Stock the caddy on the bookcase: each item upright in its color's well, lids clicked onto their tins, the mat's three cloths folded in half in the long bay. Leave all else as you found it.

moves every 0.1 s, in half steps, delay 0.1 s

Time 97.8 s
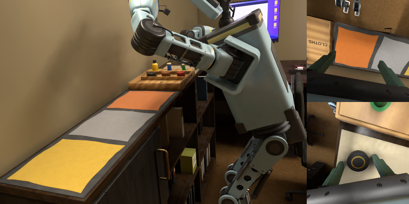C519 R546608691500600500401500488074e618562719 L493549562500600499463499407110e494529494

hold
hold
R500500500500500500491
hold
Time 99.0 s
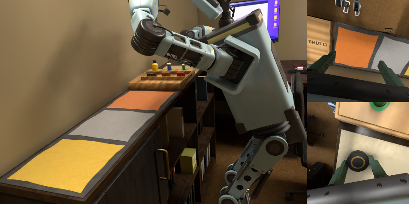C519 R546608691500600500401500488054e618562719 L493549562500600499463499407110e494529494

R498460500
R498436498e488478499
R494420497e480472498
R477416491e462468498
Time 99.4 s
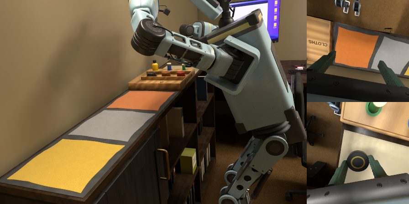C519 R546596691500600500401500488054e616558719 L493549562500600499463499407110e494529494

R455426481500498498500
R434448471
R420470467
R415480466
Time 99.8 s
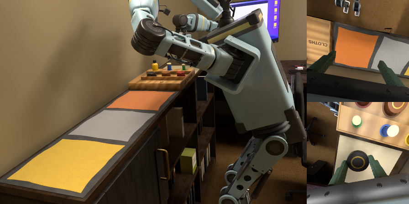C519 R533584685501600500401501487054e599551717 L493549562500600499463499407110e494529494

R413482464
R413486460
R414492458
R416496455
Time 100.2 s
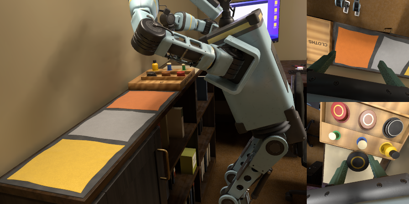C519 R514581677501600500401501487054e579548711 L493549562500600499463499407110e494529494

R416498455e426482456
R416498453502500502500
R418500453
R424516457
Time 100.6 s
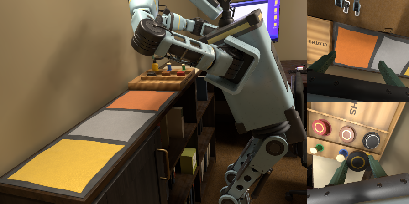C519 R496580667501600501401501487054e562545700 L493549562500600499463499407110e494529494

R438538465
R463560480
R487570495
R500560502
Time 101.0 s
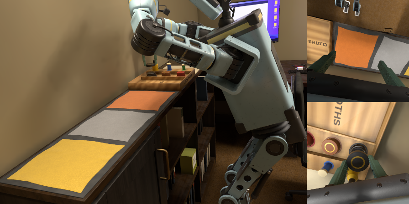C519 R487592662501600501401501487054e555550695 L493549562500600499463499407110e494529494

R502542502
R502520500
hold
hold
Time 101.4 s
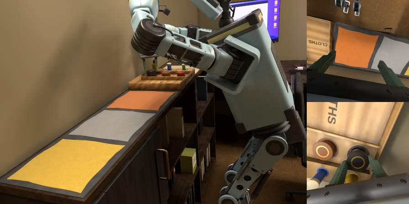C519 R487597662500600501401500488054e555553696 L493549562500600499463499407110e494529494

hold
R500502500
R498504502
R498506502
R500510500
R500512500e502498502
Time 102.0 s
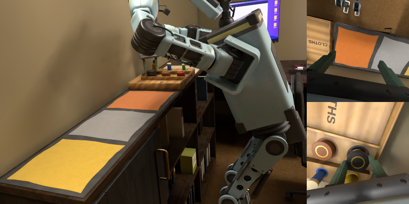C519 R487598663500600501401500487054e555554697 L493549562500600499463499407110e494529494

R500512500
R500510500
R500510500
R500500500
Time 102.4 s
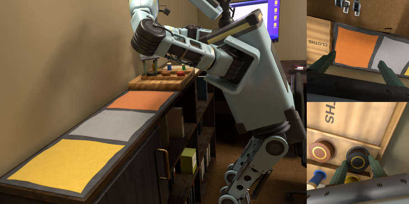C519 R487600663500600500401500487054e556554697 L493549562500600499463499407110e494529494

hold
hold
hold
hold
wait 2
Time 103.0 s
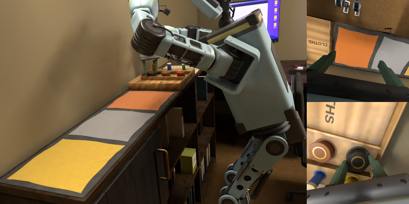C519 R487600663500600501401500487054e556554697 L493549562500600499463499407110e494530494

R500506500
R500512500
R500518502
R500522502
R500526502
R500528500
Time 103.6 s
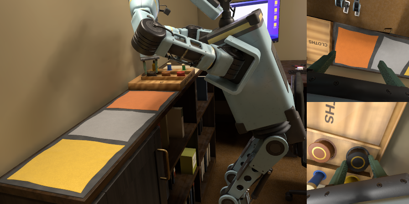C519 R487600663500600501401500487054e556554697 L493549562500600499463499407110e494530494

R500530500
hold
R500530500
R500530500
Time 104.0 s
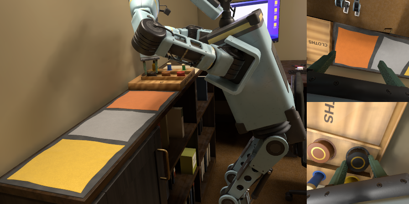C519 R487601663499600501401499487054e556554697 L493549562500600499463499407110e494530494

hold
R500532500
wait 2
R500524500
R500518500
R500512500
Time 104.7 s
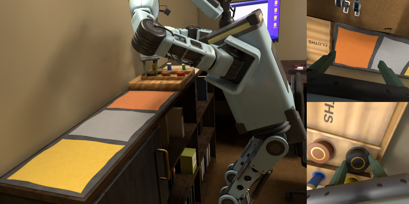C519 R487601663499600501401500487054e556554697 L493549562500600499463499407110e494530494

R500506500
R500502500
R500498500
R500496500
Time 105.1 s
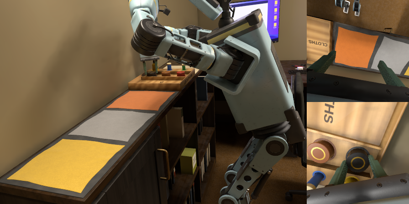C519 R487601663500600501401500487054e555554697 L493549562500600499463499407110e494530494

hold
hold
hold
R500504500
R500506500
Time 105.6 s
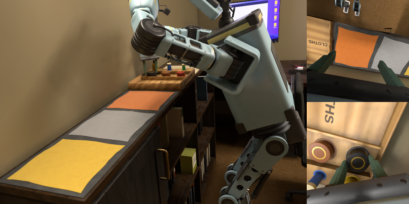C519 R487600663500600501401500487054e555554697 L493548562500600499463499407110e494529494

hold
hold
R500502500500500500510
R500502500500500500508
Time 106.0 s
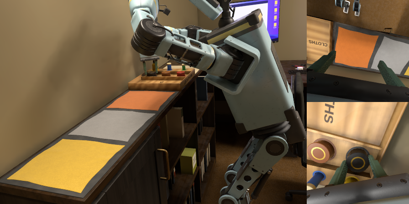C519 R487601663500600501401500487059e556554697 L493549562500600499463499407110e494529494

hold
hold
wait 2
R500486500 L487510508500500500496e502496500
R500470500 L470520520500500500489e503490506
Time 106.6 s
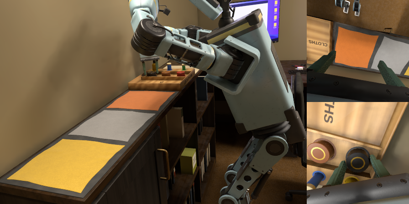C519 R487601663500600501401500487062e556554697 L493549562500600499463499407110e494529494

R500450500 L451530532e506480513
R500438498498500500500 L438538539502498500492e504480520
R508438483498492500500 L435546544e493496529
R516450464500484500500 L439550545500500502496e483512540
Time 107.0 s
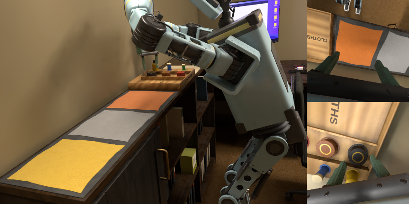C519 R487590662500600500401500487062e555549695 L482556570501600500464500407091e494526499

R526474445500474500500 L454546540500500502500e482516536
R534494430500468500497 L467538530500500502496
R537502423500466500500 L477528523
R537506421500464498500 L482528520500500500497
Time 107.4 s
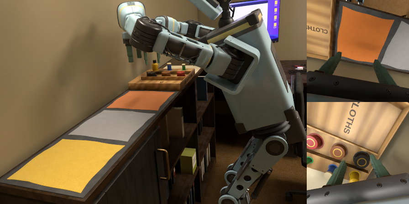C519 R493585650500600500406500467059e554547693 L473565577500600499464499407083e491530505

R535504421498464500500 L480526522
R535504423498464500500 L480528522500500500497
R538504425500464498500e481492476 L480526520
R537502423500464498497 L480526520502500500495
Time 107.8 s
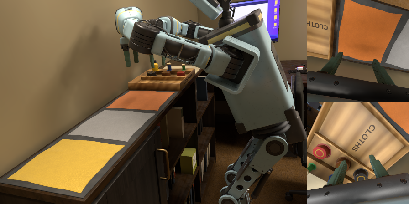C519 R501586633500600500418500443059e550546689 L469571582500600499464499407077e489532510

R537502423500466500500 L478530523
R535504421498466500500 L475536527500500502492
R528508416498466500500 L471554532e492516531
R520512411500468500500 L470570534500500500493
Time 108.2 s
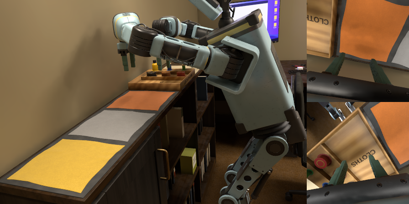C519 R509586616500600500435500424056e544546681 L464578588500600500464500407064e487536516

R505518409500472500500 L477578525
R493524408500476498500 L487578514
R482524412500480500500 L495550505
R479526410500484500500 L498524502
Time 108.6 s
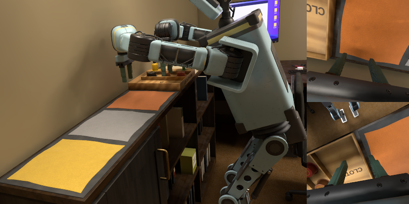C519 R509590596500600500452500412056e535547665 L460594592501600500464500407057e485543519

R480524416498486500500e477504424 L500510500
R481522426498486502500e481504428 L500508500
R484516446500490502500 L500506500
R490512463500494500500
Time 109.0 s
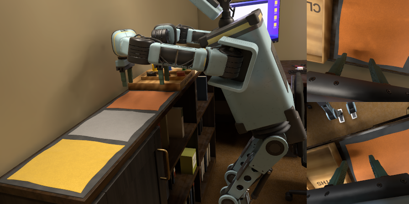C519 R505595579500600500462500408056e531549650 L460596592500600500464500407057e485544519

R494504483498496500500
hold
hold
R500500500 L500502500
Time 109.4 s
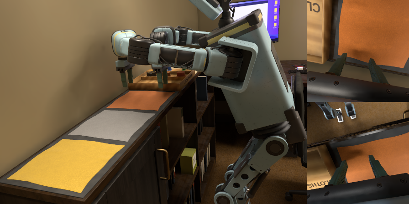C519 R503596575500600499464500407056e530549648 L460597592500600500464500407057e485544519

hold
hold
B500502500
B500509500
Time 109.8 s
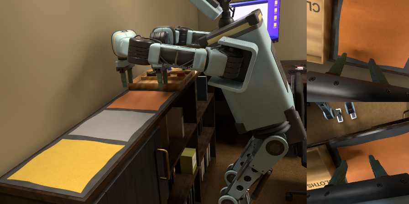C519 R503596575500600499464499407056e530549647 L460597592500600500464500407057e484544519

B500517500
B499524500
B499528500
B500526500
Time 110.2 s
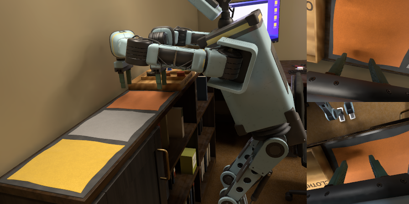C519 R501596568500600499464499407056e527549639 L457597585500600500464500407057e481544510

B500521500
B500512500
hold
hold
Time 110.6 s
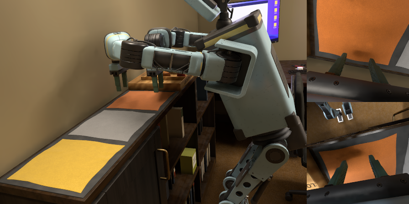C519 R498597560500600500464500407056e525549633 L454597577500600500464500407057e479544504

hold
hold
hold
hold
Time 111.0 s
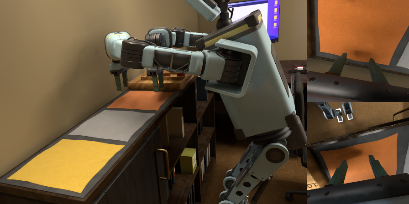C519 R498596561500600499464499407056e525549633 L455597578500600500464500407057e479544505

hold
hold
R500508500 L500508500
R500518498 L500518500
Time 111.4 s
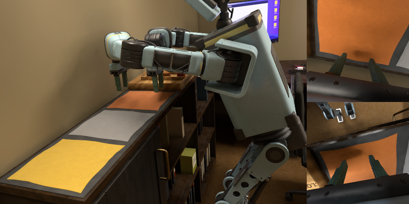C519 R498596561500600499464499407056e525550633 L455597578500600500464500407057e479545505

R500528498 L502530500
R502534500 L502536500
R502536500 L502536500
R500534500 L502534500
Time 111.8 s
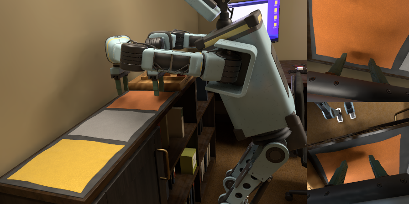C519 R498603561500600499464499407056e524553634 L455603578500600500464500407057e478548504

R500528498 L500528502
R500518498 L500518502
L500508500
hold
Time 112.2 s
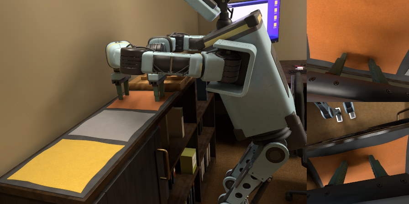C519 R498608561500600499464499407056e524556633 L455609578500600500464500407057e478550504

hold
hold
R500502500 L500502500
R500504500 L500504500
R500506500502500500500 L500506500
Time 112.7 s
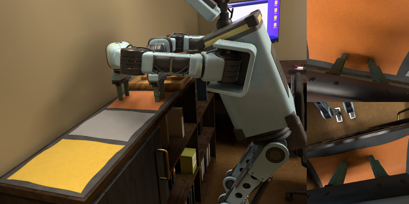C519 R498608561500600499464499407056e524556633 L455609578500600500464500407057e478551504

R500508500 L500506500
R500508500 L500508500
R500508500 L500508500
R500508500500500500500 L500508500
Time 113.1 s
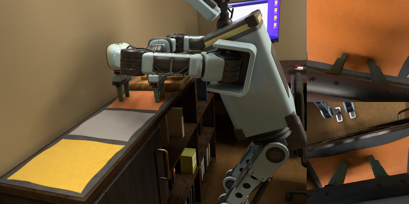C519 R498609561500600500464500407056e524556633 L455610578500600500464500407057e478551504

L500508500500500500497
L500508500500500500496
hold
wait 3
R500506500500500500495 L500508500500500500495
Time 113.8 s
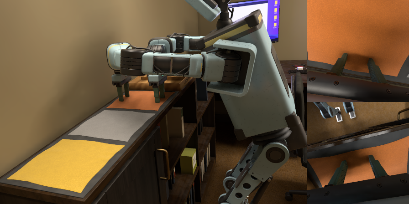C519 R498609561500600500464499407056e524556633 L455610578500600500464500407054e478551504

hold
R500506500502500500497 L500506500500500498497
hold
R500506500500500500497 L500506500500500500497
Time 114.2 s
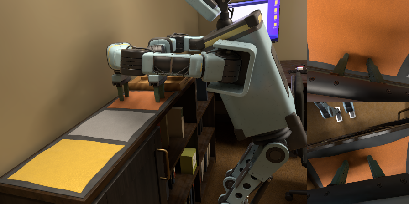C519 R498609560500600500464500407048e524556633 L455610578500600500464500407047e478551504

hold
R500506502500500498497 L500506500500500500497
hold
R500506500502500500497 L500506498500500500497
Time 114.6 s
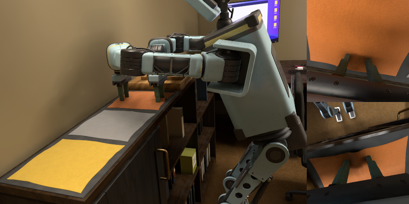C519 R498609560500600499464499407043e524557633 L455610578500600500464500407042e478551504

hold
R500506502500500500497 L500508500500500498497
hold
R500506502500500500497 L500506500500500500497
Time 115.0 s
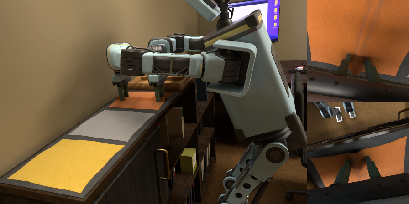C519 R498609560500600499464499407038e524557634 L455610578500600500464500407036e478551504

hold
R500506500502500500497 L500508500
hold
R500506500500500500497 L500506500500500498495
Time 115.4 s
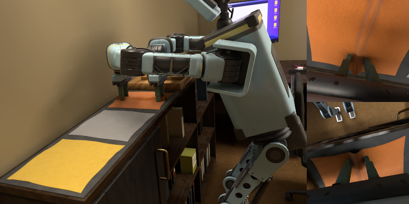C519 R498609560499600500464500407033e524556633 L455610578500600500464500407034e478551504

hold
L500508500500500500497
hold
R500508500500500498495 L500508500500500500497
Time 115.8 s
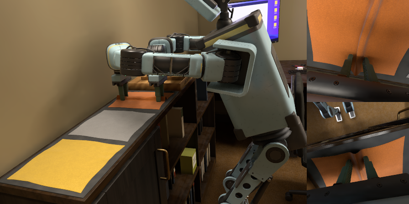C519 R498609560499600500464499407030e524556633 L455610578500600500464500407027e478551504

hold
R500506500502500500497 L500506500
hold
R500506502500500500497 L500508500500500500495
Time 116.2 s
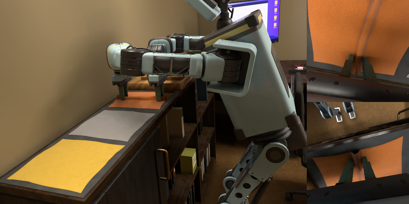C519 R498609560500600500464500407023e524556633 L455610578500600500464500407024e478551504

hold
R500506502500500498497
L498506500
R498508500502500500497 L498506500500500498495
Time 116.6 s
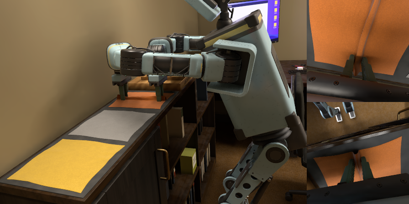C519 R498609560500600499464499407018e524557633 L455610578499600500464500407020e478551504

hold
R500506500500500500497 L500508500500500500497
hold
R500506502500500500497 L500508502500500500497
